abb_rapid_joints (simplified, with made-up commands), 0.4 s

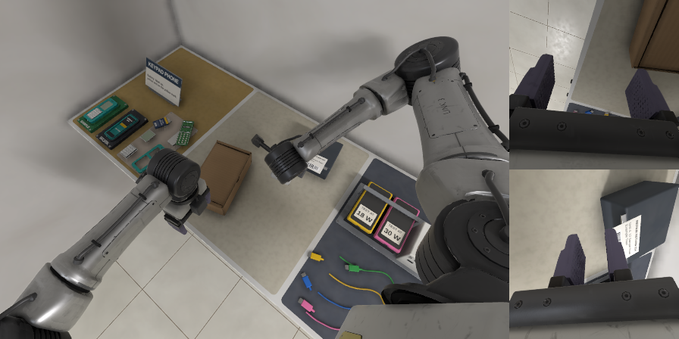R joints 72 70 -110 131 42 -92 63, 344 -396 116, 14 -48 -87, 10 -86 49, 27. L joints 73 -2 -92 81 76 -92 93, 449 -116 153, -5 10 -99, 14 -98 -10, 84. Torso joints 453. Base. Head -52 61. Camera 201 -52 735, 30 -38 -87, -78 -62 0
T_ROB_R: MoveAbsJ [72.1,70.1,-109.7,131.0,41.6,-91.8,63.3], v10, fine, tool0;
T_ROB_R: g_MoveTo 26.5;
T_ROB_L: MoveAbsJ [73.1,-2.4,-91.6,81.4,75.6,-92.5,92.9], v10, fine, tool0;
T_ROB_L: g_MoveTo 84.3;
Set_torso [453.4];
Set_base [0.0,0.0,0.0];
Set_head [-51.7,60.8];

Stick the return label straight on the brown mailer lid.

T_ROB_R: MoveAbsJ [66.7,62.7,-115.0,131.6,34.1,-113.4,73.4], v150, fine, tool0;
T_ROB_L: MoveAbsJ [75.3,9.7,-88.8,98.6,78.5,-96.6,97.1], v300, fine, tool0;
T_ROB_L: g_MoveTo 94.0;
Set_base [-0.2,0.0,0.0];
Set_head [-51.8,60.7];
